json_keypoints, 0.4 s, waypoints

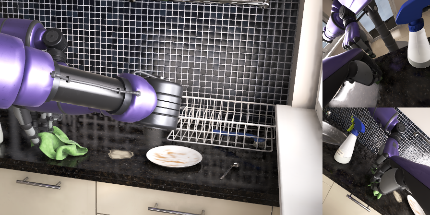R 401 275 85, 18 22 -96, 63 73 28, 0, tips 26 67 218, 43 90 220, 11 93 220, -18 75 98, -39 74 89. L 475 405 73, 1 0 -100, 42 91 0, 0, tips 26 -74 217, 41 -88 219, 11 -99 219, -18 -75 98, -39 -73 89. Camera -12 -1170 614, 52 81 -27, 85 -53 4
{"right": {"points": [379.7, 249.3, 200.1, 395.0, 267.9, 82.1, 407.6, 282.5, 87.7], "thumb": [25.6, 67.2, 218.2], "index": [42.6, 89.6, 219.9], "middle": [11.4, 92.9, 219.6], "ring": [-17.9, 75.0, 97.7], "little": [-38.7, 73.7, 88.6]}, "left": {"points": [474.7, 405.4, 193.3, 479.7, 414.0, 73.3, 471.2, 395.9, 73.3], "thumb": [25.9, -74.2, 217.1], "index": [41.2, -88.2, 218.6], "middle": [10.7, -98.6, 219.3], "ring": [-17.8, -75.2, 97.8], "little": [-38.5, -73.2, 88.6]}}

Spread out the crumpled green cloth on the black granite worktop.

{"right": {"points": [408.9, 251.6, 250.4, 421.3, 266.7, 131.5, 434.0, 281.3, 136.4], "thumb": [28.7, 92.6, 209.6], "index": [38.8, 77.2, 215.0], "middle": [10.3, 82.1, 214.3], "ring": [-18.4, 75.2, 97.6], "little": [-37.7, 73.6, 88.5]}, "left": {"points": [497.3, 412.6, 251.2, 500.8, 422.2, 131.2, 493.8, 402.9, 131.2], "thumb": [28.1, -96.2, 209.0], "index": [38.7, -79.4, 214.9], "middle": [10.2, -86.1, 214.2], "ring": [-18.5, -75.8, 97.6], "little": [-37.3, -72.5, 89.5]}}
